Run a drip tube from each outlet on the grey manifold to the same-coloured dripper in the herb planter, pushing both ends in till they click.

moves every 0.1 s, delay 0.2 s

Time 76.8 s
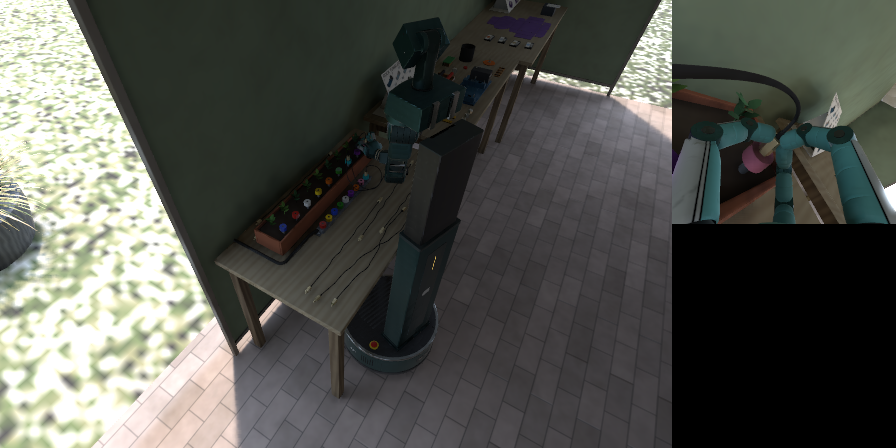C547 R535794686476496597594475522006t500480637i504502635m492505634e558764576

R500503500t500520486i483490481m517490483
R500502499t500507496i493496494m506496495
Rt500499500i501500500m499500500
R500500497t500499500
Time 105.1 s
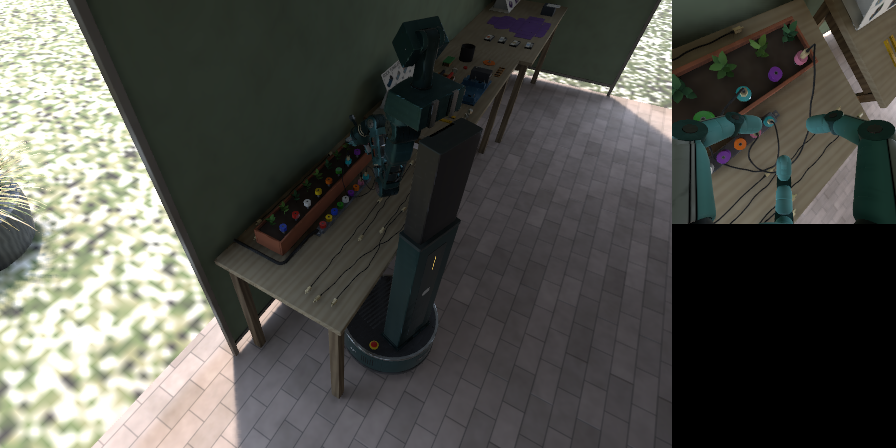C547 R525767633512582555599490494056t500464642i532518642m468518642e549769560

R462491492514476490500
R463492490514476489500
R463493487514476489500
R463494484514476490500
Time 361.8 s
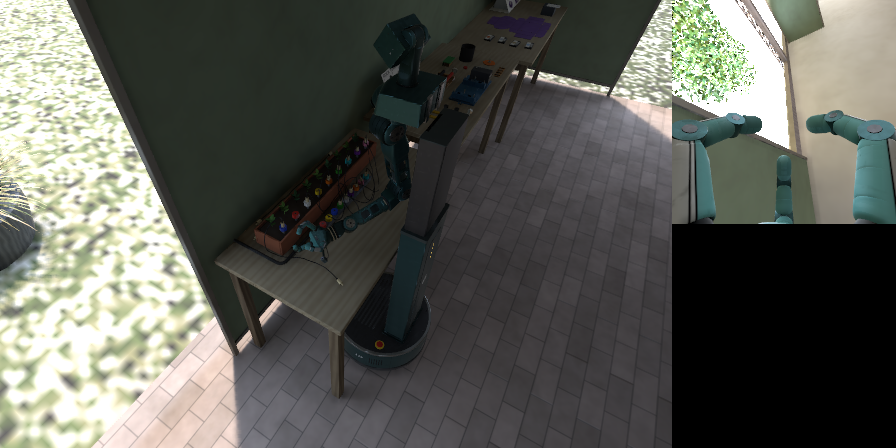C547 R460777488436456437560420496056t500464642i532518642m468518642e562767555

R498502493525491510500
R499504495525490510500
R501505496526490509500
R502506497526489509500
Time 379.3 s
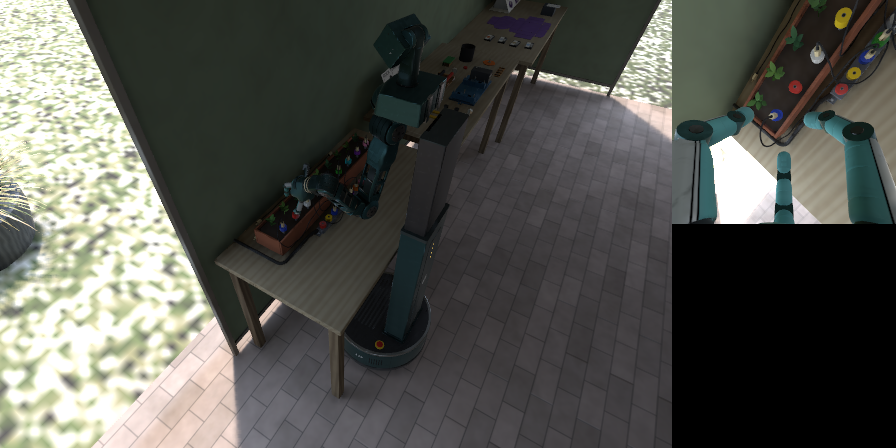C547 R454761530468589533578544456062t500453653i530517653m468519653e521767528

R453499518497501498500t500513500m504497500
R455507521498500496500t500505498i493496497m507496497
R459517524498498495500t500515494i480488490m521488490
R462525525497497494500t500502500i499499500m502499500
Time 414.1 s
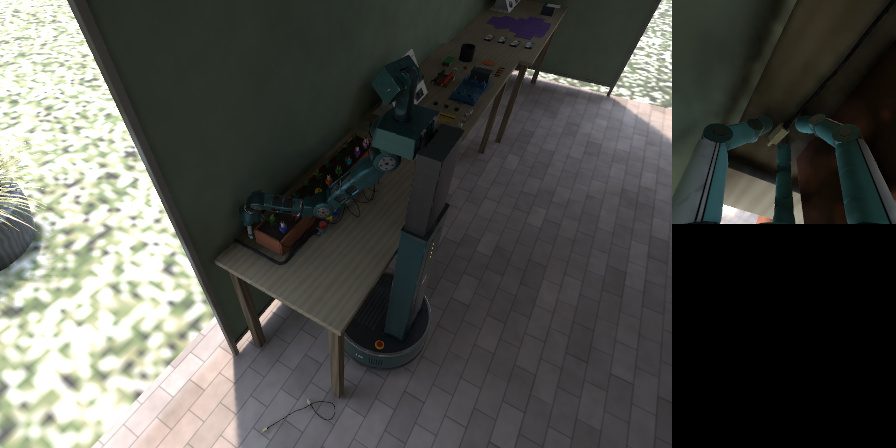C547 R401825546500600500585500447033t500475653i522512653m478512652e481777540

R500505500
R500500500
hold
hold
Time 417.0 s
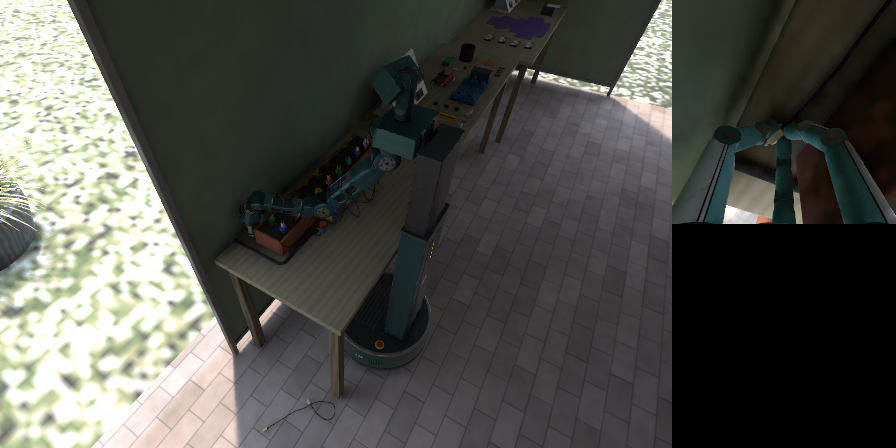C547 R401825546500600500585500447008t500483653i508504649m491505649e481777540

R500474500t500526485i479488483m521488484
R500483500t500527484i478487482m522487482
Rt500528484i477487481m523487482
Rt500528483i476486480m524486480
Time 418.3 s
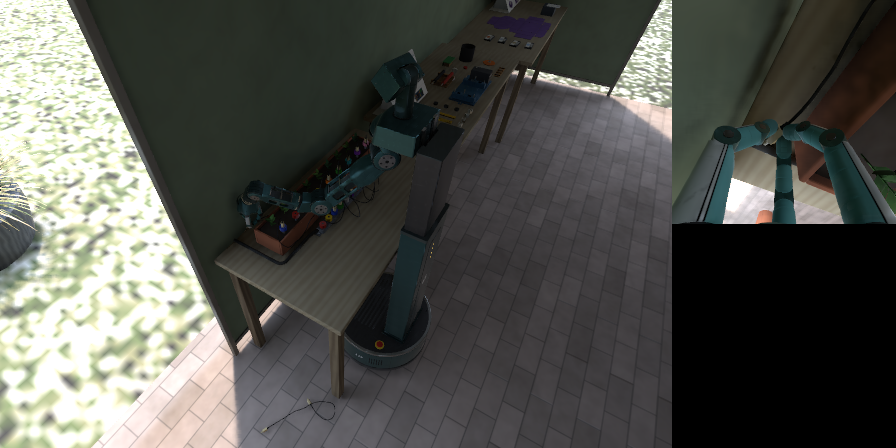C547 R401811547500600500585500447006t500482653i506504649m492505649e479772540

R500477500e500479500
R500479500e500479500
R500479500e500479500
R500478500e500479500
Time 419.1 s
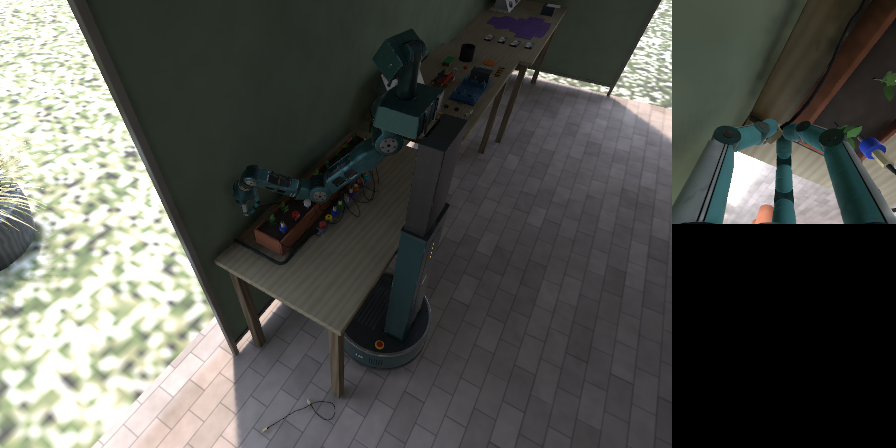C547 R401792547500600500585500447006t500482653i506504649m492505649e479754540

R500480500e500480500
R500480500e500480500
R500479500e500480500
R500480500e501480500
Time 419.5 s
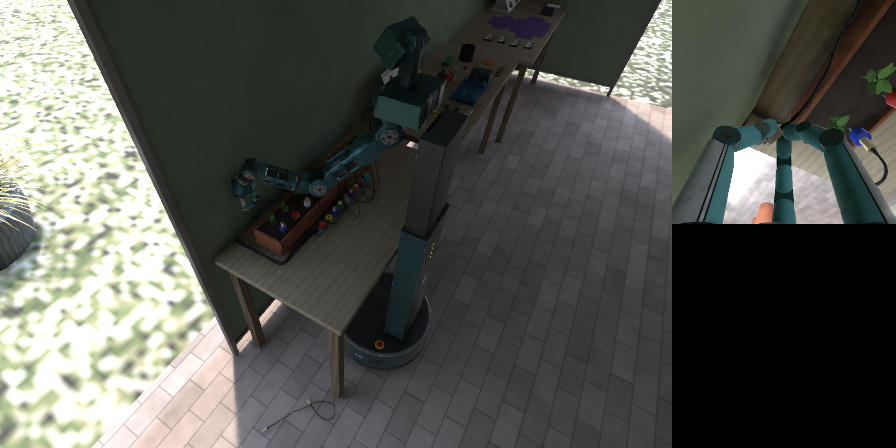C547 R401784547500600500585500447006t500482653i506504649m492505649e479745540

R500480500e501480500
R500480500e501480500
R500480500e500480500
R500481500e501480500
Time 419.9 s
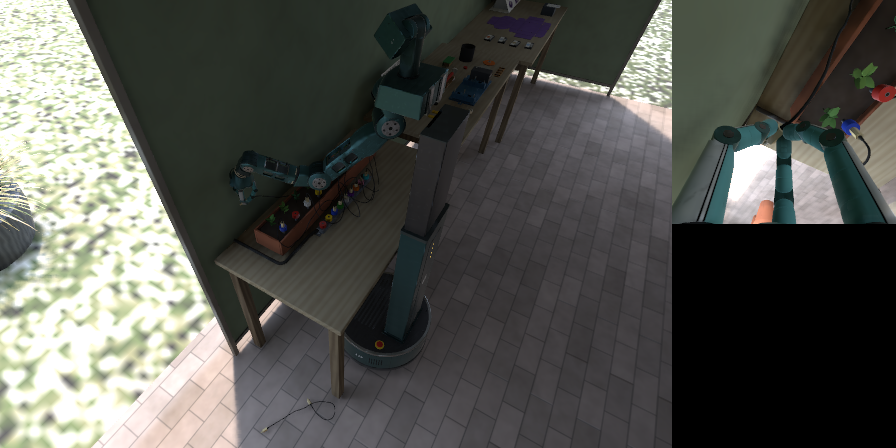C547 R401775547500600500585500447006t500482653i506504649m492505649e479737540

R500486500e502481500
R500492500e502488500
Re501496500
hold
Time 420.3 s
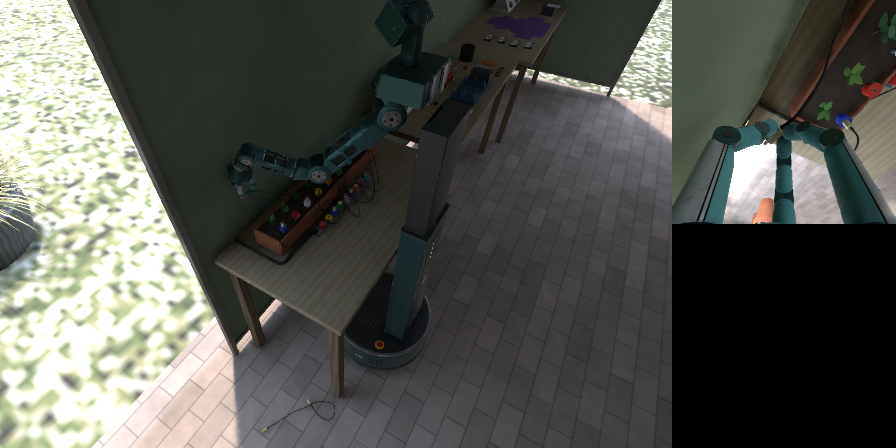C547 R401767547500600500585500447006t500482653i506504649m492505649e479728540

hold
hold
R501479500497501504500
R502458501495501508500
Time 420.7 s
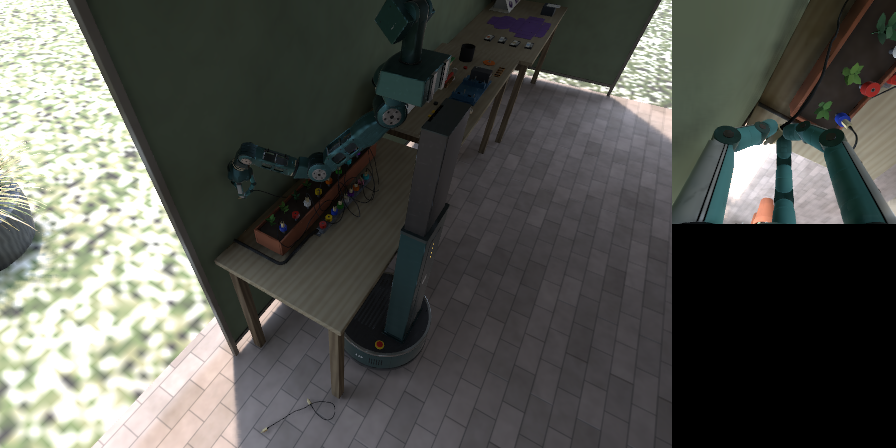C547 R401767547500600500585500447006t500482653i506504649m492505649e479727540

R505443502492501511500t500531482i474485478m526485478
R506439502490501512500t500534478i471483473m529483473
R506436502488500512500t500537475i468482468m532481469
R506436503487499512500t500538473i467481466m533481466
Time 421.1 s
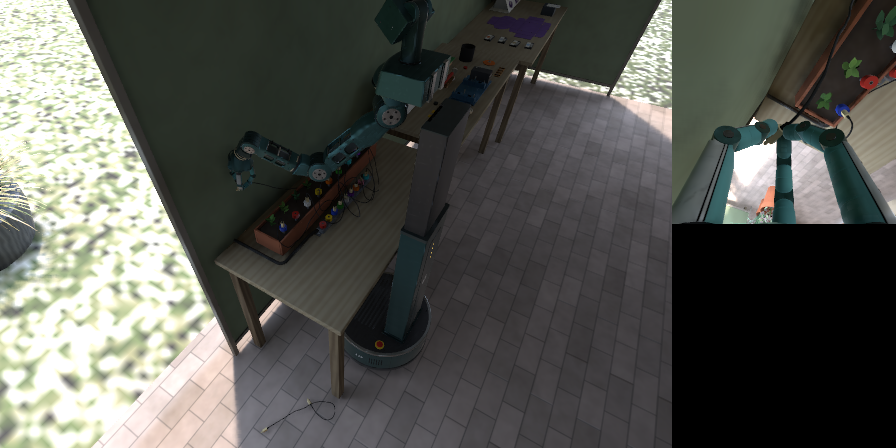C547 R401752547490599493584505446006t500482653i506504649m492505649e480728541

R505436505487499511500
R505437506486499510500
R506437507486498510500
R507437508486497510500
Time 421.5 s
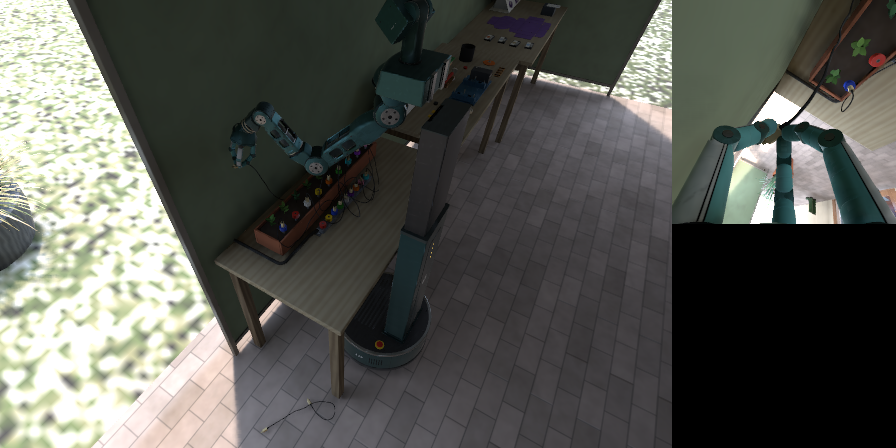C547 R404726547472593476583511445005t500481653i505503648m493504649e477724548

R508437509486497510500
R508437510486497510500
R508438510487497510500
R509438510487497510500
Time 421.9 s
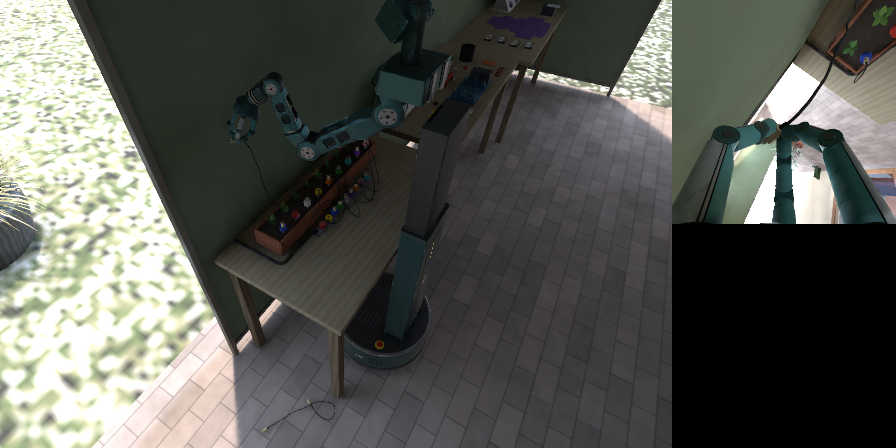C547 R406699550460581458583512445005t500481653i505503648m493504649e471714558

R509440510488497509500
R509443509489497509500
R509448507489496508500
R510452506490496508500
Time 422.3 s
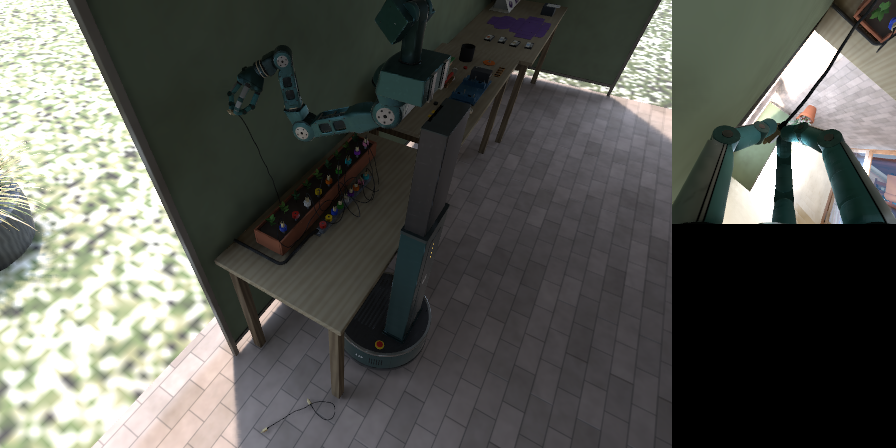C547 R410673554451566443583515446004t500481653i504502648m493504649e467701571

R510457505491496507500
R510462503492496506500
R510468501494497505500
R510473500495497504500
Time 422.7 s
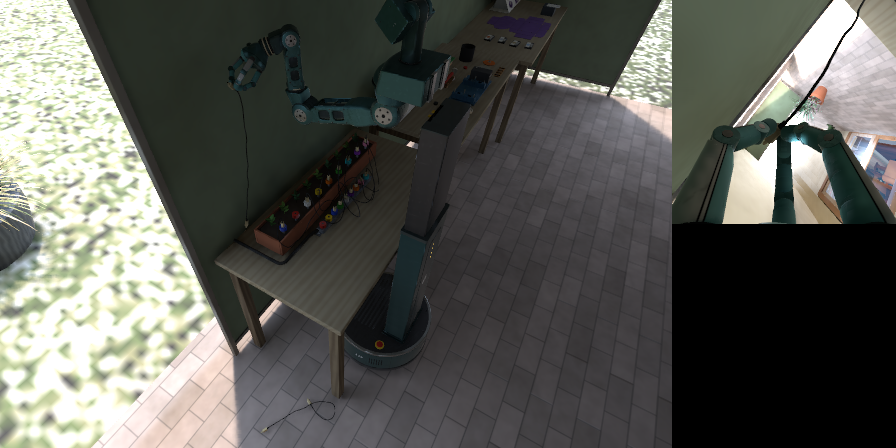C547 R414652556448551432584517449004t500481653i504502648m493504649e468690581

R510476499495497504500
R509479499496497503500
R506487500497498502500
hold
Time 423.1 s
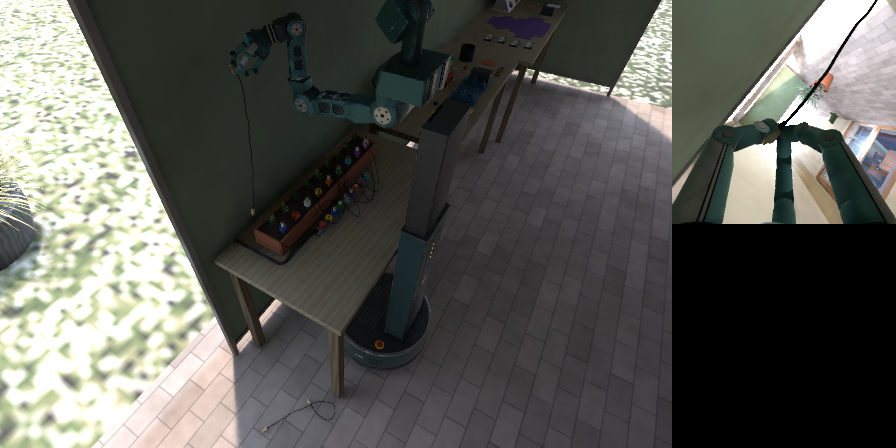C547 R418639556448542425585518451004t500481653i504502648m493504649e469684586

R500500500
hold
hold
hold
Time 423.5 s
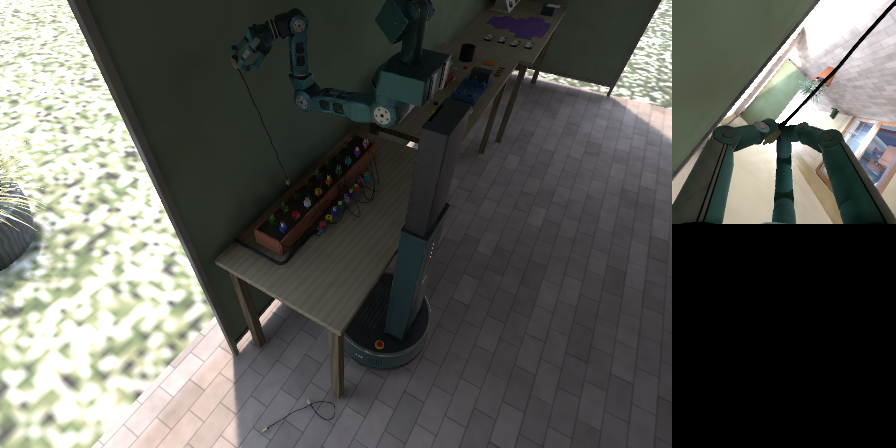C547 R420636556449539423586518452004t500481653i504502648m493504649e470682588

hold
hold
hold
hold
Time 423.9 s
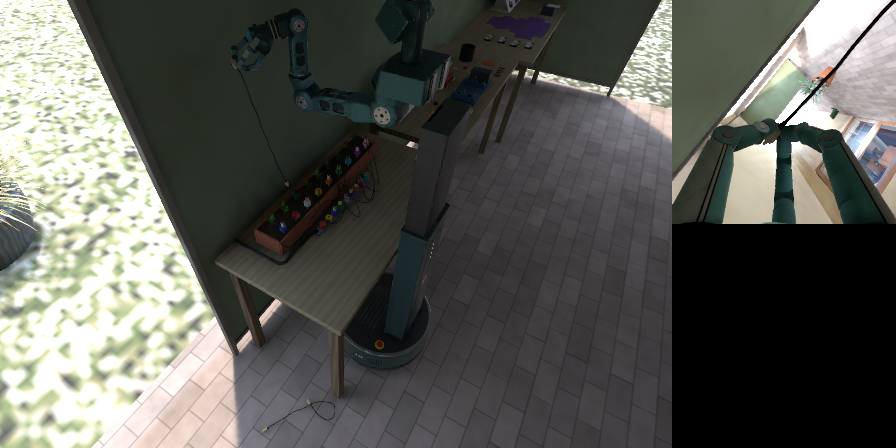C547 R420636556449539424586518452004t500481653i504502648m493504649e470682588

hold
hold
R511485496497497502500
R524470492494493504500
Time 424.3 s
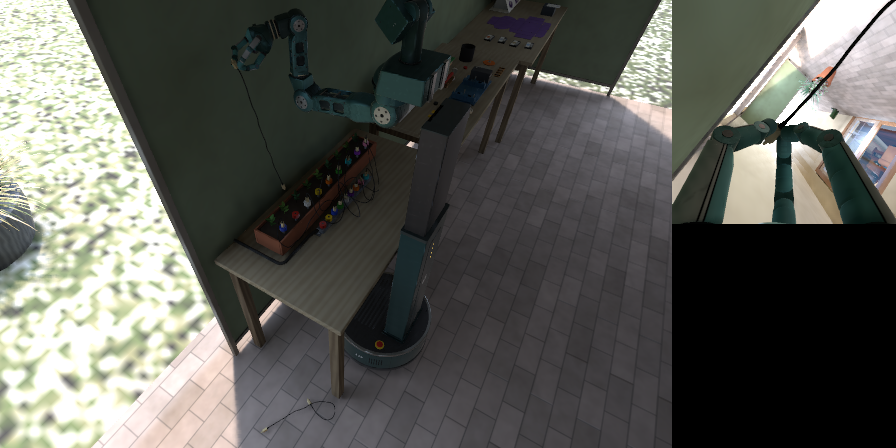C547 R419636556449539424586518452004t500481653i504502648m493504649e470682588

R537464485493489505500
R545468478492487504500
R549478472493485502500
R549487467494483501500
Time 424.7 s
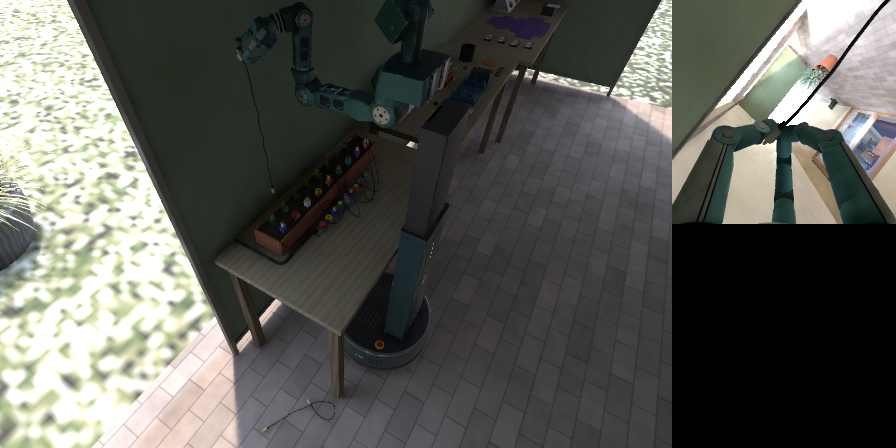C547 R428626552454532417589519459004t500481653i504502648m493504649e471677592

R548496463495482500500
R547503460496481498500
R545511458497480497500
R542517457498480496500
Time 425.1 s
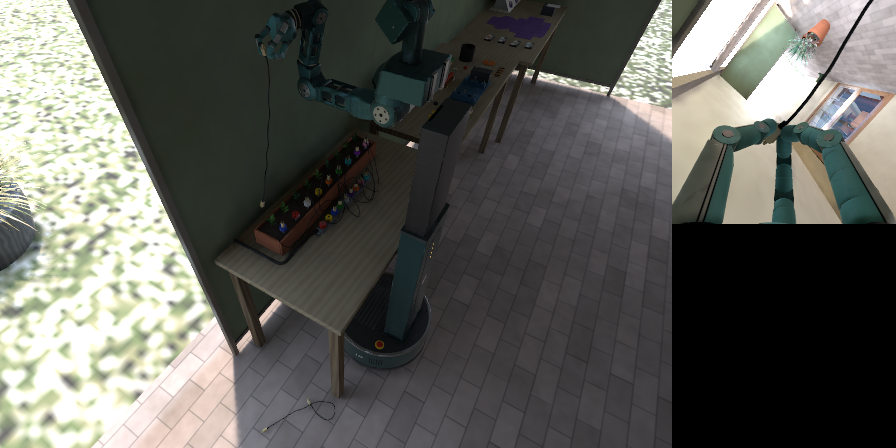C547 R449619538474523406596519478004t500481653i504502648m493504649e473674594

R537524457499481495500
R533531457499482495500
R527538458500483494500
R521544460501484493500
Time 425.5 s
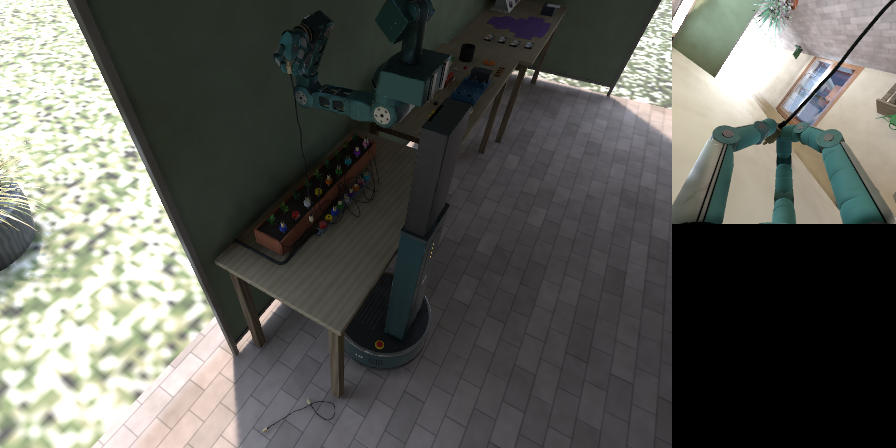C547 R467626521501521402599513504004t500481653i504502648m493504649e469680587

R515549464502486492500
R510553468503488492500
R507556472503490492500
R505558476504492491500
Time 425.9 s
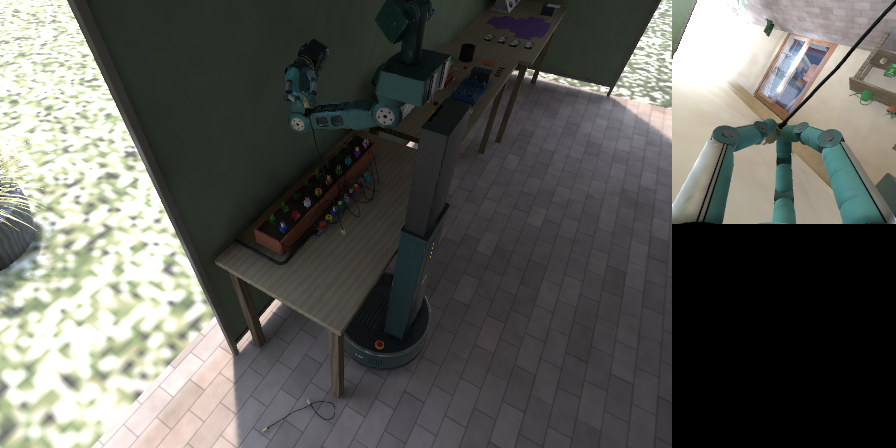C547 R477644504525520405596503526004t500481653i504502648m493504649e465697568

R503559480505495490500
R503561484505496490500
R504562489505498490500
R505563494505500490500
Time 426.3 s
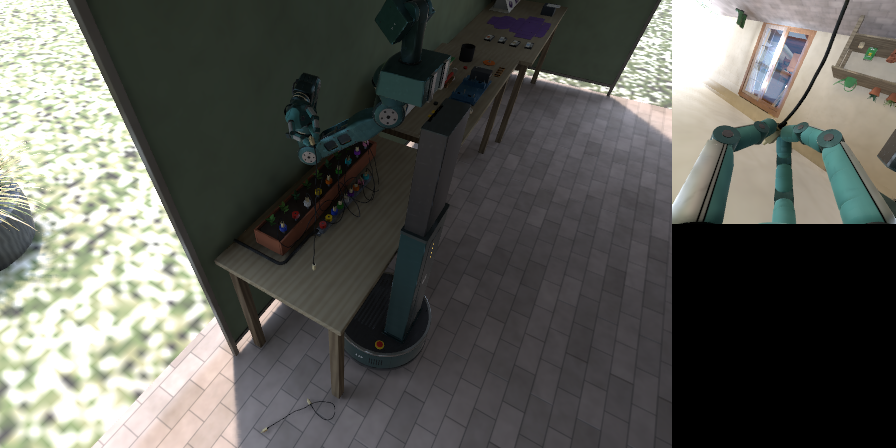C547 R480668493539520410592489537004t500481653i504502648m493504649e474721552

R507563500506502490500
R508563505506504490500
R510561510506506490500
R512560514506508490500
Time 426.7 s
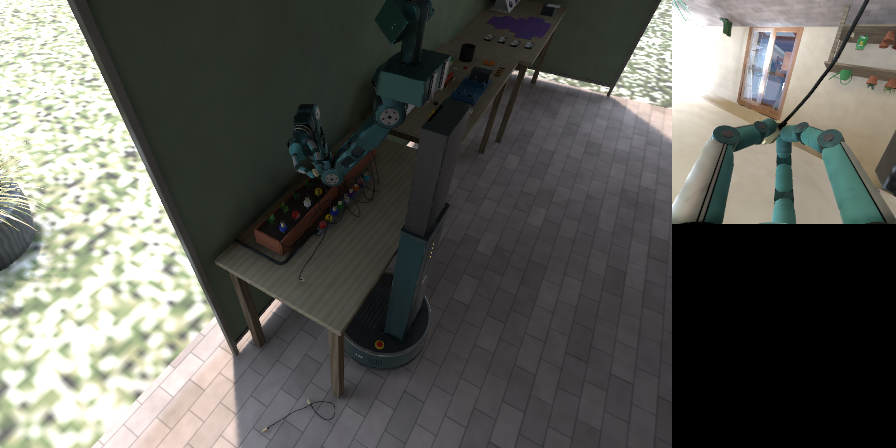C547 R482694490543519412589472537004t500481653i504502648m493504649e495740546

R513559518507510490500
R513558521507511490500
R513557525508513491500
R513556528509514491500
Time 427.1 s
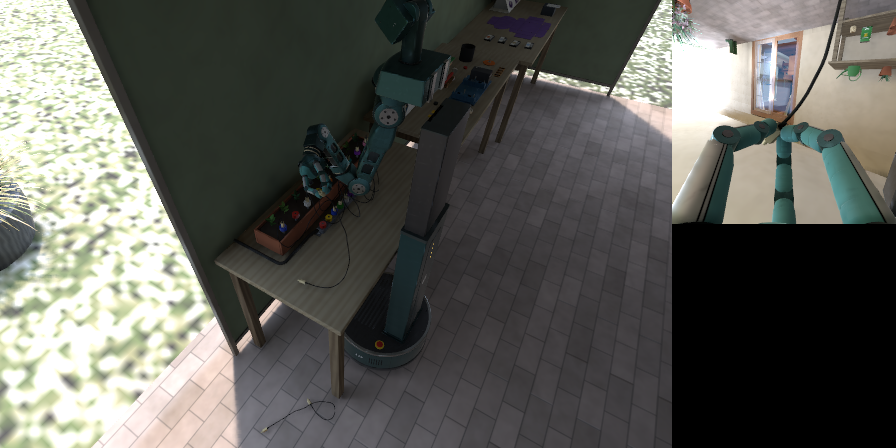C547 R486720495536520409587457525004t500481653i504502648m493504649e522751545

R512554530509515491500
R510552532510516490500
R508551535510517490500
R508549538511518490500
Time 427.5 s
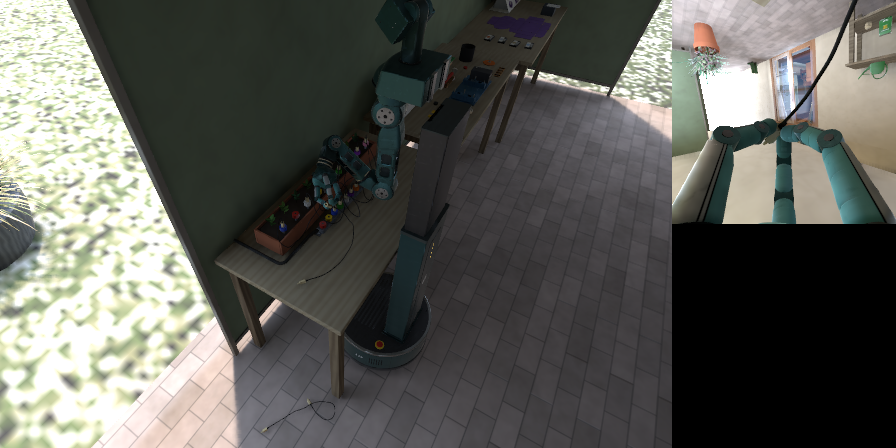C547 R492744507521526406582443502004t500481653i504502648m493504649e546753540

R509547541511518489500
R511545543512519488500
R515542545512519487500
R519538545512520486500i470482468m532481467
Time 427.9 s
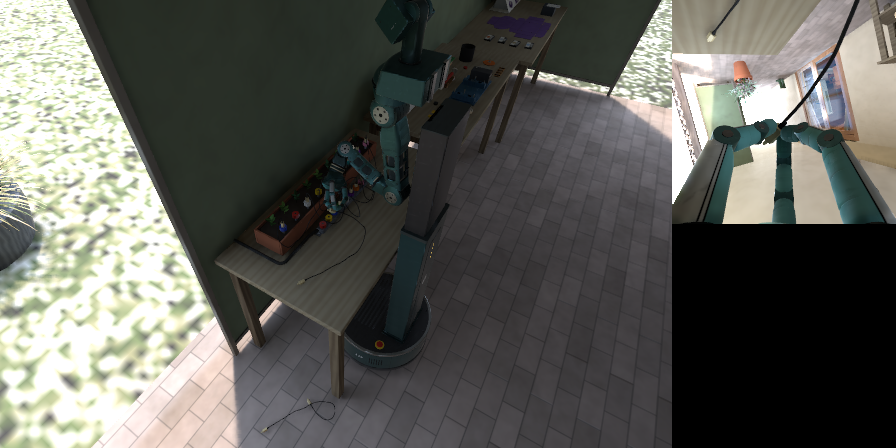C547 R495765522501538407569433474004t500481653i504502648m493504649e555752530

R525533542511521484500
R530528538511522483500
R534523533510521482500
R536519529510521481500
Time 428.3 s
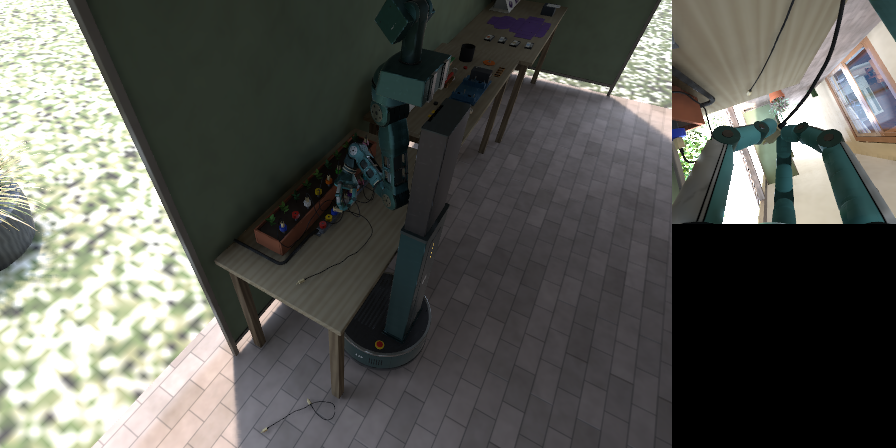C547 R503781540485552416543427447004t500481653i504502648m493504649e552750523

R537514527509521480500
R537511527508522480500
R537509527506522481500
R536508528506522481500
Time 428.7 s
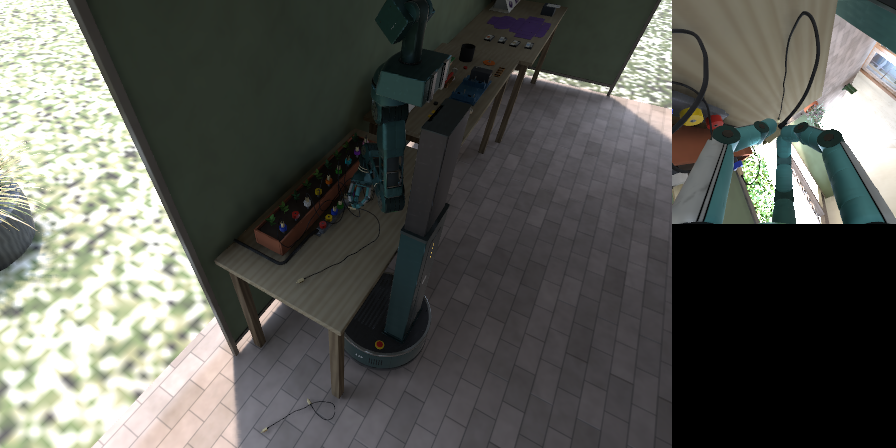C547 R518790552476567430504428430004t500481653i504502648m493504649e546749517

R535507529506523481500
R535507530506523482500
R534508531506524483500
R533509532506524483500
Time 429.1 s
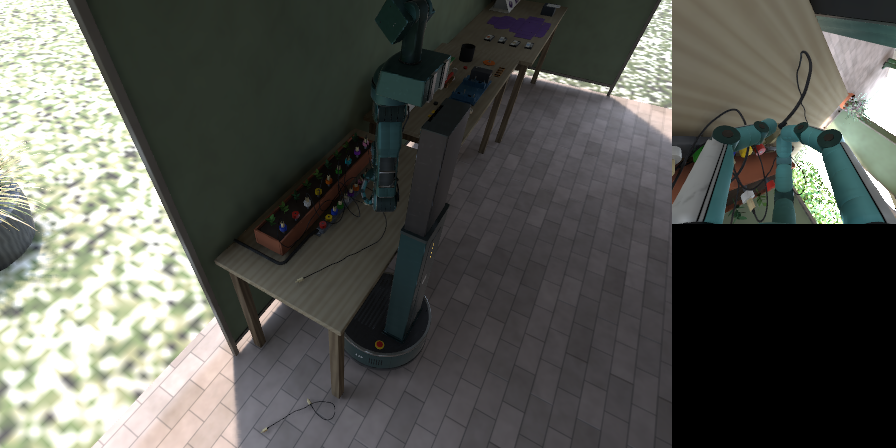C547 R533794563475578443463438431004t500481653i504502648m493504649e541750519

R532510533507525484500
R531512534507525484500
R531514535507525485500
R530516534508525486500
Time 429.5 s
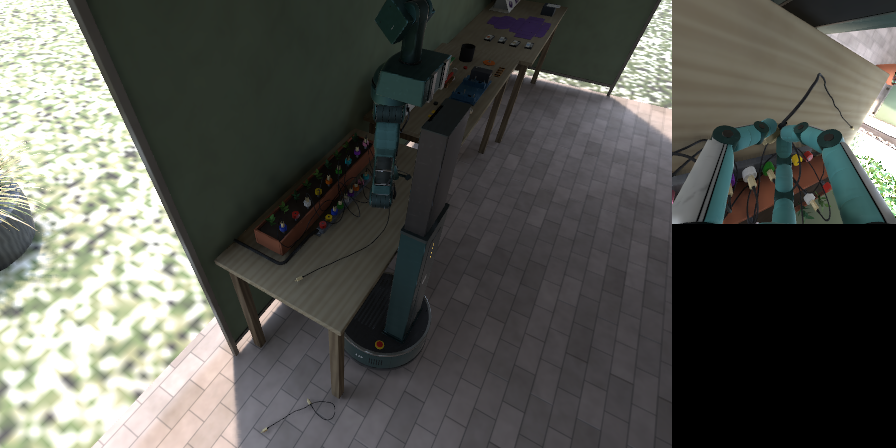C547 R548798575476587457428455447004t500481653i504502648m493504649e538752526

R528519533509525486500
R526522532509525487500
R525524531509525488500
R523525528509525488500
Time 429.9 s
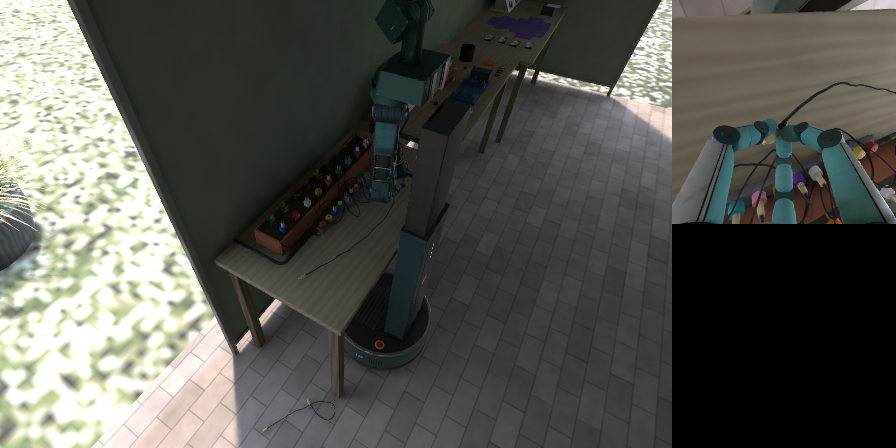C547 R560805589482595474406476474004t500481653i504502648m493504649e539753535

R519525524508522490500
R515523520508519491500
R513521517508517492500
R510518513507514494500
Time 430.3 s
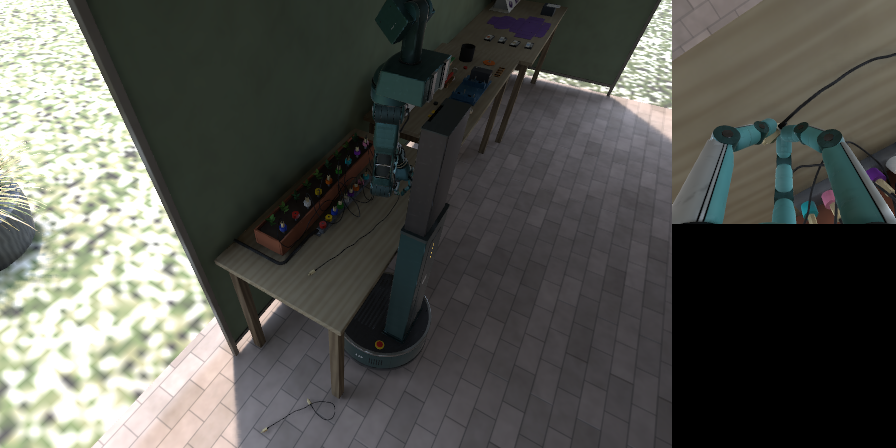C547 R570816601492599490401492507004t500481653i504502648m493504649e541753544

R506511508504509496500
R502504503
hold
hold
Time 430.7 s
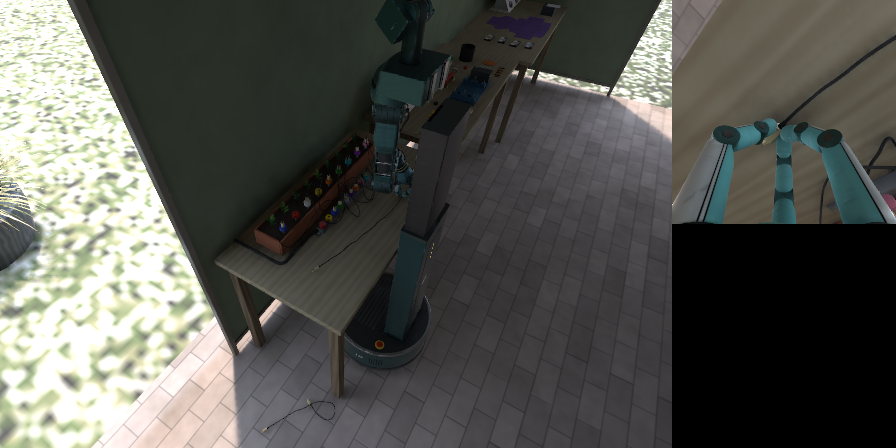C547 R575823606500600500404500526004t500481653i504502648m493504649e542753548

Rt500522489i483490486m518489485
Rt500499500i499500500m501500500
Ri501500500m499500500
Rt500499500i501501500m499501500
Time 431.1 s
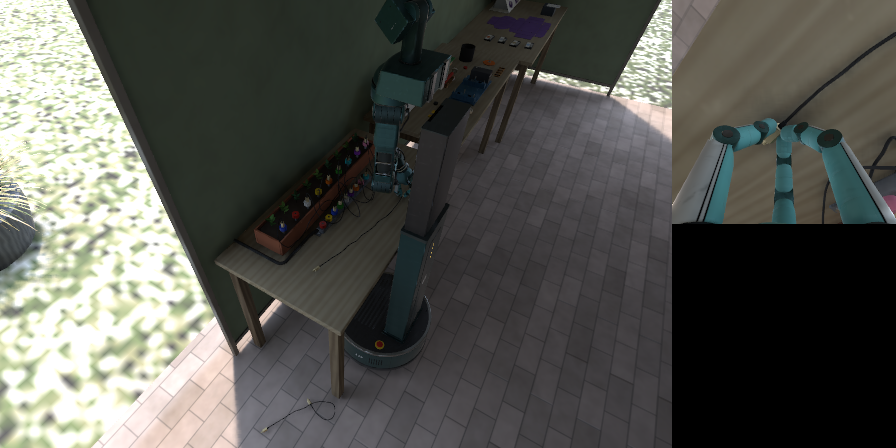C547 R575824607500600500404500527005t500481653i504502648m493504649e542753548

Rt500498499i501501499m499501499
Rt500497500i502501500m498501500
Rt500495500i510506502m492504502
Rt500498500i511506503m491505503
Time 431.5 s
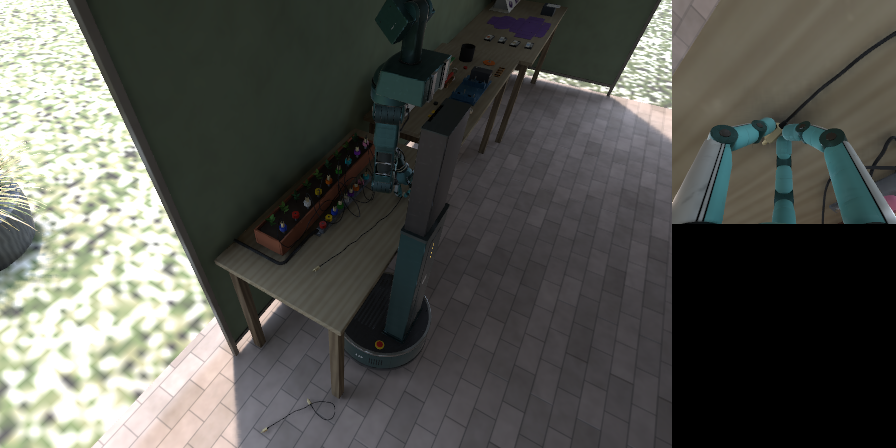C547 R575824607500600500404500527010t500479653i506504648m491505649e542753548

Ri510506503m492505502
Ri507504502m495503501
Rm497502501
hold
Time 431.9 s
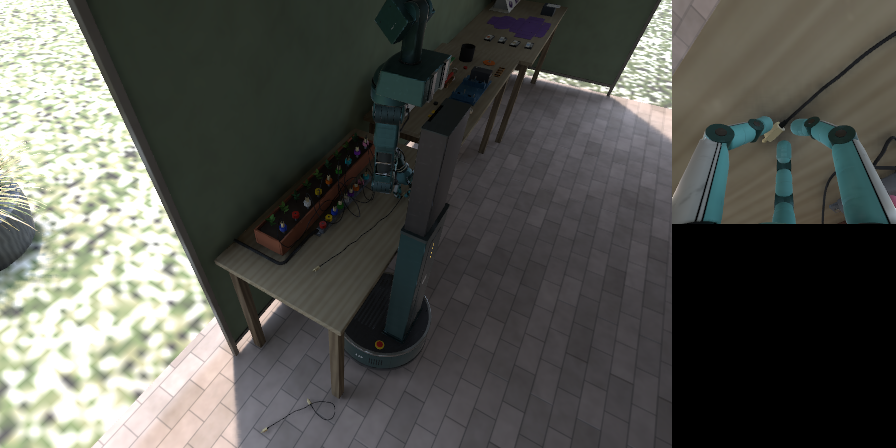C547 R575824607500600500404500527026t500476653i517510651m482510652e542753548

R500497500t500496500i505503501m495503501
R500493500
R500486500
R500478500m498501500
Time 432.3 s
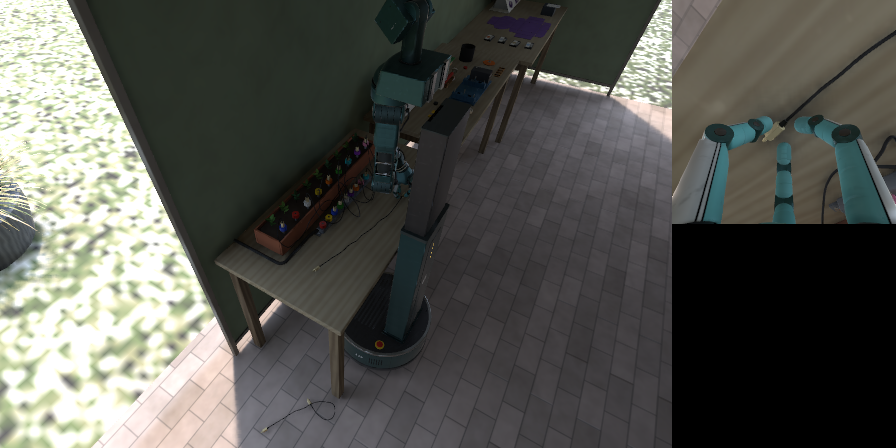C547 R575823607500600500404500527034t500474653i521512652m479512653e542753548

R500469500
R500463500
R500461500
R500462500
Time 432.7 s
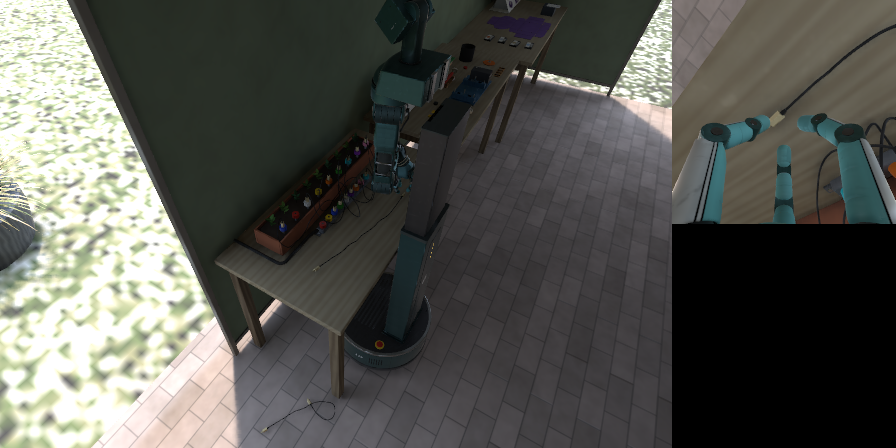C547 R575812607500600500404500527039t500472653i524514653m476514653e542753547

R500469500
R500479500
R500489500
hold
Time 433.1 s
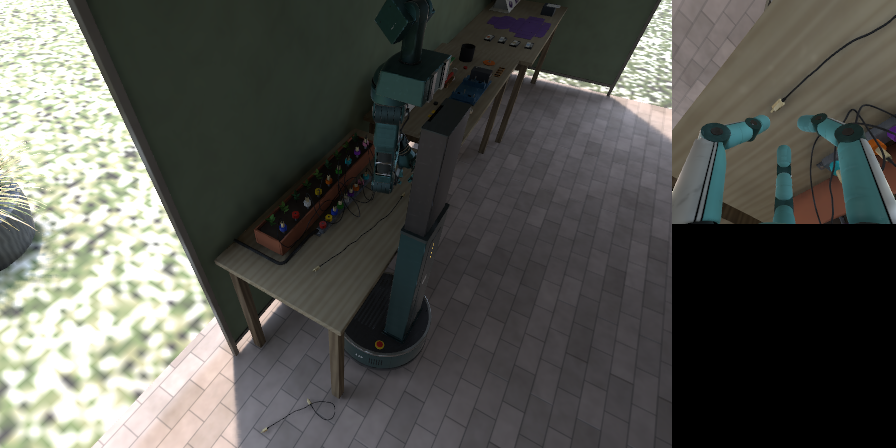C547 R575798606500600500404500527039t500472653i524514653m476514653e542753548

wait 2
Rt500497501i503502501m497502501
Rt500484504i515508504m486508504
Rt500467504i532518504m469518504
Rt500456500i542524500m458524500
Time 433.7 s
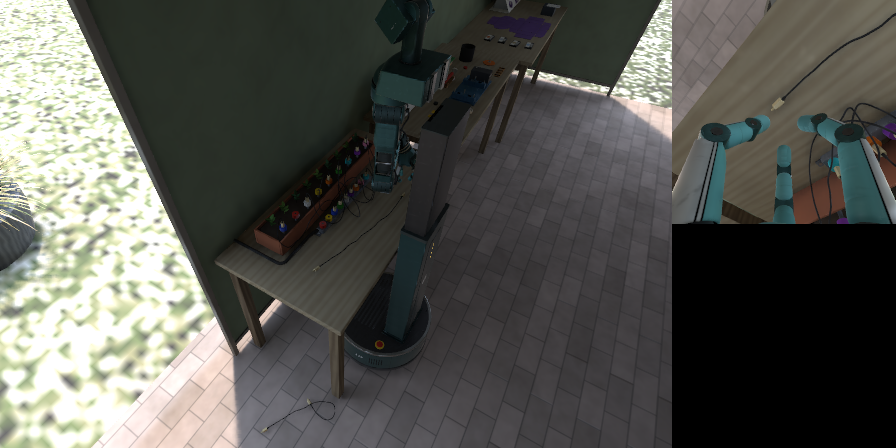C547 R575796606500600500404500527040t500471653i524514653m476514653e542753549

Rt500461496i536521496m464521496
Rt500474495
Rt500487497
hold
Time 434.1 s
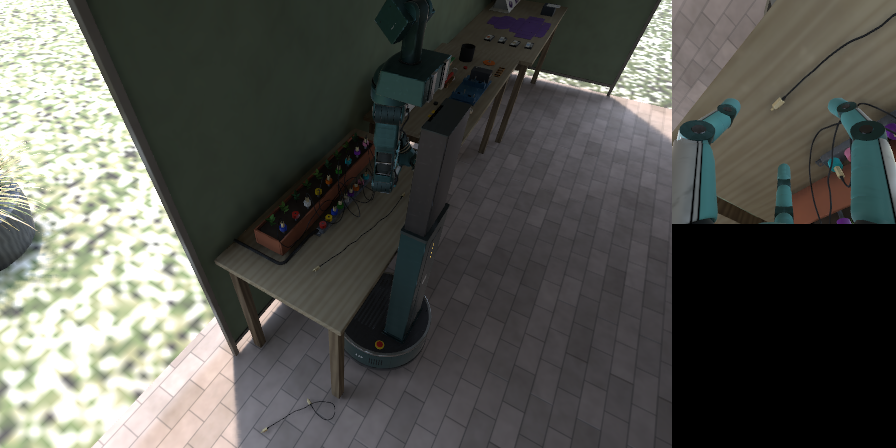C547 R575796607500600500404500527130t500427656i564537656m436537656e542753549

hold
Rt500501500
Rt500512500i495497500m504497500
R500501500t500513500i491495500m509495500
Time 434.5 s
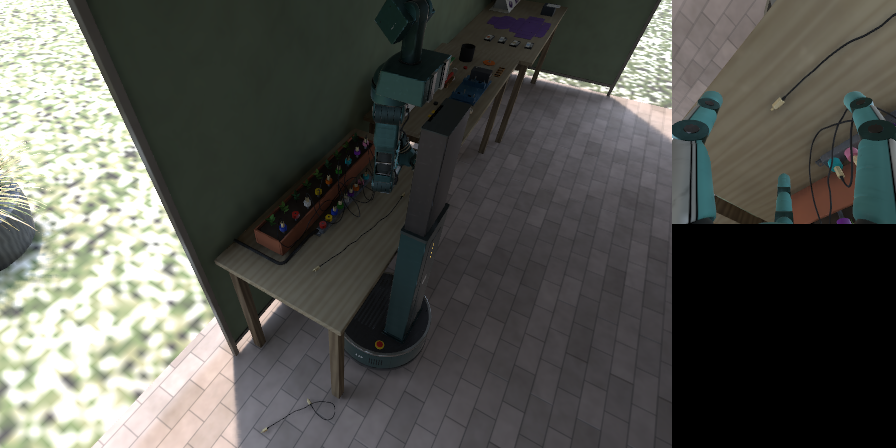C547 R575796607500600500404500527148t500414653i573542653m427542653e542753549

R501503501t500511500i491495500m509495500
R500504501t500507499i491495499m509495499
R500504501501501500500t500505499i491495499m509495499
R500505501501502500500t500505500i491495500m509495500
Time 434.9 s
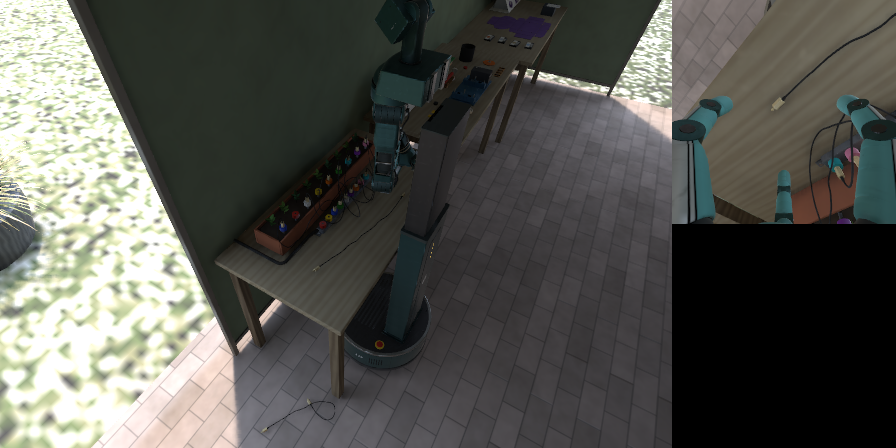C547 R575797607500600500404500527132t500427653i565537653m435537653e543753549

R500506501501502500500t500505500i490494500m510494500
R500506501501502500500t500507500i490494500m511494500
R500506501501503500500t500508500i490494500m510494500
R500507501501503499500t500508500i490494500m510494500
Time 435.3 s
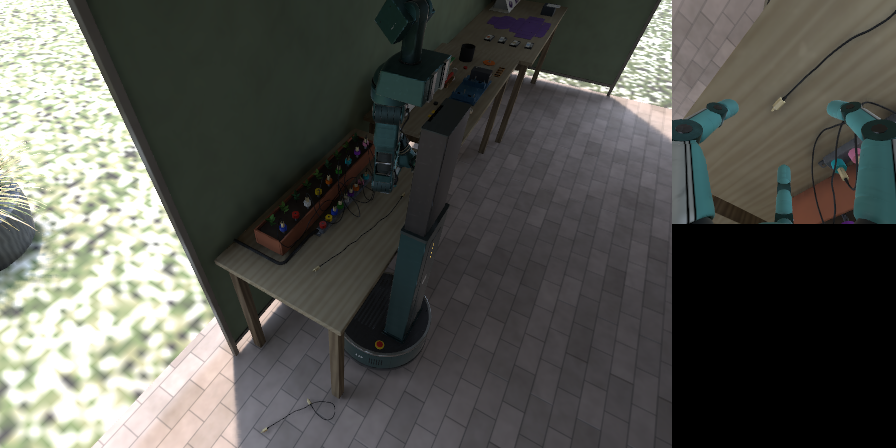C547 R575799607500600501404500528111t500434653i554531653m446531653e542753549

R500507502501503499500t500508500i490494498m510494498
R500507502501503499500t500508500i490494494m510494494
R500507502502504500500t500508500i490494489m510494489
R500508501502504500500t500509500i489494486m511494486
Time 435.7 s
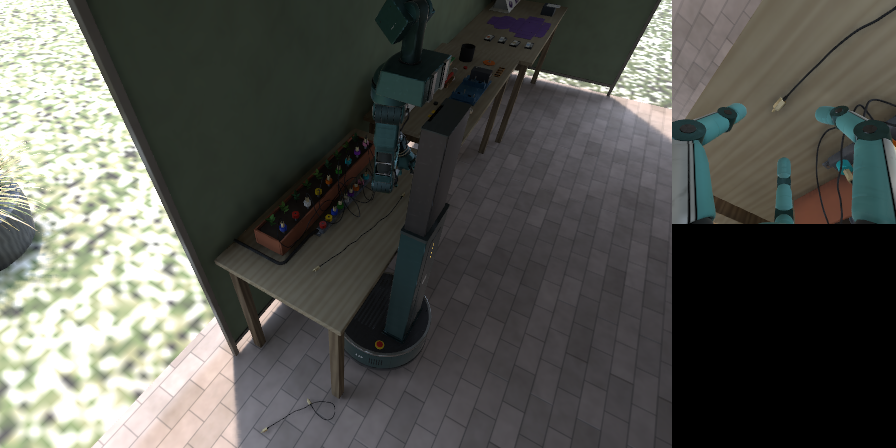C547 R575802608501600503405500532085t500444652i542524652m458524652e542753548

R500508501501504499500t500512494i490494489m510494489
R500507501501504499500t500512490i491495494m509495494
R500506502502504499500t500511487i497498498m503498498
R500507501502503500500t500512489i496498500m504498500
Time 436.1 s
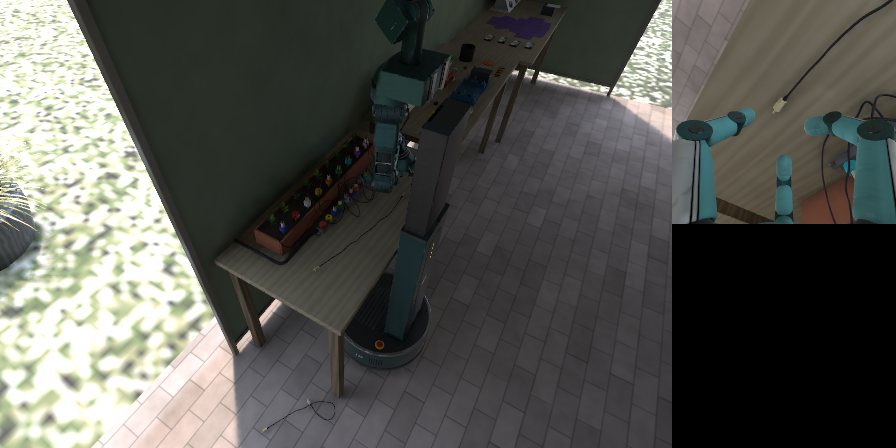C547 R575805608502600504407500538056t500455651i528516638m472516638e542753549

R500507501501503500500t500510493
R500506501501503499500t500508497
R500506501501503499500t500499502i497498498m503498498
R500506501501503500500t500503499i487493492m513493492
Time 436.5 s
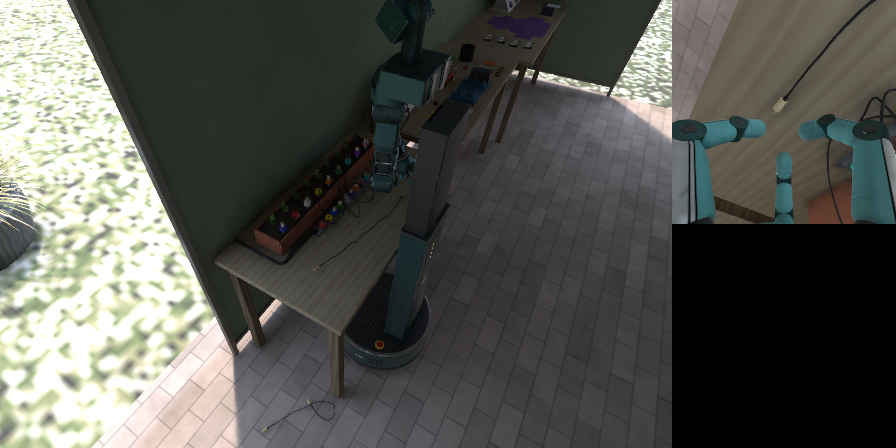C547 R575808609503600507409500542038t500471637i523513637m477513637e542753549

R500506501501503500500t500498499i500500501m499500500
R500505501501502499500t500503498i502501501m498501501
R500505501501502499500t500502500i507504504m493504504
R500505501m497502502
